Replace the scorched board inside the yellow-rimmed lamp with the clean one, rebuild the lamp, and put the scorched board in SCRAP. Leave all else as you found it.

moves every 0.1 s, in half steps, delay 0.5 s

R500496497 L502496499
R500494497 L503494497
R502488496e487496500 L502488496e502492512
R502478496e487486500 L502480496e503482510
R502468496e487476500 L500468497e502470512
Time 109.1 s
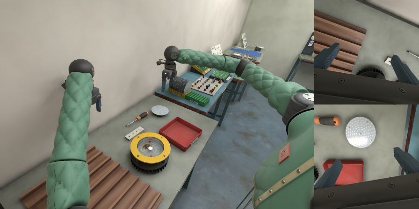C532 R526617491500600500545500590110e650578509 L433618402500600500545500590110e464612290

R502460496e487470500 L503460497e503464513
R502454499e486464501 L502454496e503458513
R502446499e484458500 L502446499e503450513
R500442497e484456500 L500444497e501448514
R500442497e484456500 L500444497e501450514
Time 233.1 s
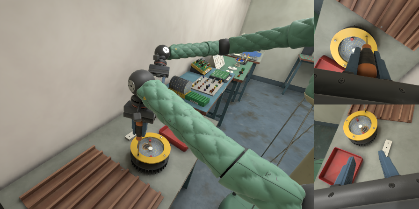C532 R506601451490571430401500514050e624556549 L491613375499600499400500509027e583576288

L503484497502544499500
L503488497500586500500
L503494497500604500500e477458488
L502496499502608499500
L502496499502610499500
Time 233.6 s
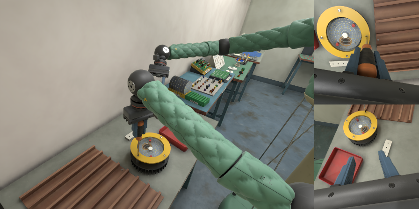C532 R506601451490571430401500514050e624556549 L491612375500600499420499440027e585581292

L503496497500608500500e479462494
L502496496501606502500
L500494497502610499500
L503496497502612499500
L502494499500612500500e481464502
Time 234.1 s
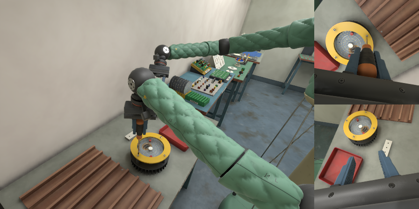C532 R506601451490571430401500514050e625556549 L491611375500600500401500516027e582573287

L503498497500610500500
L502494499500608500500
L503498497500608500500e485472507
L502494496500610500500
L502496496502608499500
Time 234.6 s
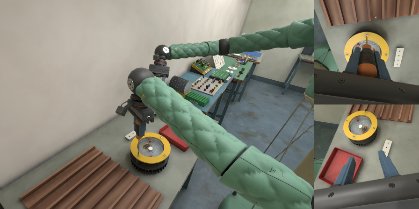C532 R506601451490571430401500514050e625556549 L491611375500600500459500591027e578564282

L502496499502608499500e486476511
L502496499500610500500
L502496499500608500500
L503496497500608500500e487478513
L503496497500610500500
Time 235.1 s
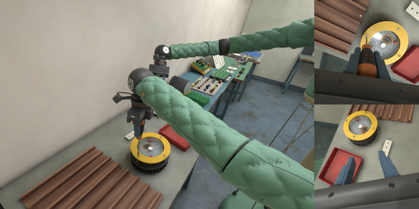C532 R506601451490571430401500514050e625556549 L491611375500600500553500585027e576556279

L500496497501610502500
L503498497500608500500
L503496497500610500500e487482516
L502494499500600500500
L502496499500564500500
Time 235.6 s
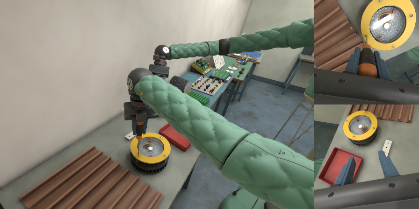C532 R506601451490571430401500514050e625556549 L491611375500600500600500502027e574549278

L503498497500524500500
hold
hold
L503504497500496500500
L502512499500492500500
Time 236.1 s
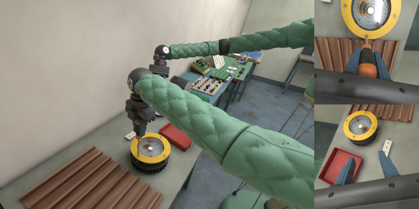C532 R506601451490571430401500514050e625556549 L491611375500600499561499421027e572545277

L502512499500480500500
L503504497500464500500e497510518
L503502497501436502500
L503502497501408502500
L503502497500396500500
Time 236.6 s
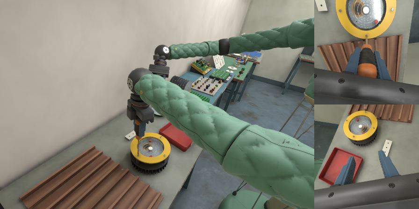C532 R506601451490571430401500514050e625556549 L491612375500600499559499419027e573546278

L503502497500394500500e500524523
L503502497501394502500
L505502496501392502500
L503502497501392502500e504528520
L502502496502394499500
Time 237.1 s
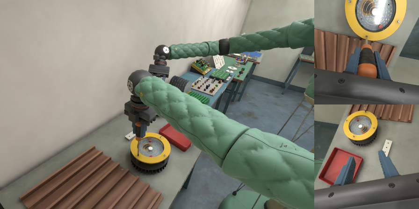C532 R507601451490571430401500514050e625557549 L491613375500600499588500452027e573548278

L503502497500394500500
L503502497500394500500
L503502497500392500500e503528526
L503502497500392500500
L503502497500392500500
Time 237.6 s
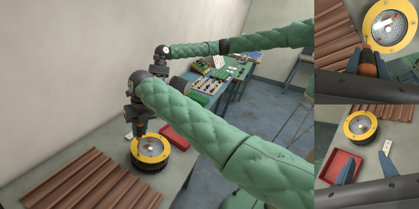C532 R507601451490571430401500514050e625556549 L491613375500600500585500553027e575555279

L503502497500392500500
L503502497501394502500e506530526
L503502497501392502500
L503502497500392500500
L503502497500392500500e505532532
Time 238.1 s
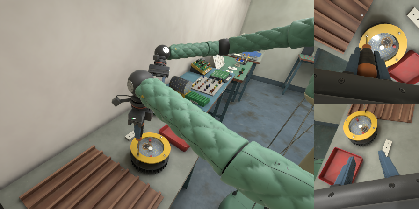C532 R506601451490571430401500514050e625556549 L491613375500600500505500600027e578562282

L503502497500394500500
L502502496501392502500
L503502497500392500500
L503502497500394500500e509532536
L503502497500392500500
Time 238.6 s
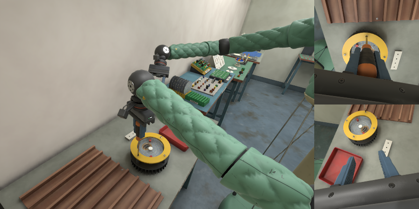C532 R506601451490571430401500514050e624556549 L491613375500600499422500562027e581570285

L503500497501398502500
L503492497500440500500
L503484497500488500500
L503482497500544500500e482472499
L503488497500586500500e478460489
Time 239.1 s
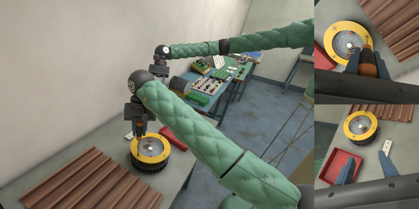C532 R506601451490571430401500514050e624557549 L491613375500600500404500471027e584579291

L502494496502606499500e476456486
L502496499502610499500
L502496499502610499500
L502494499500608500500e481462495
L503496497500608500500
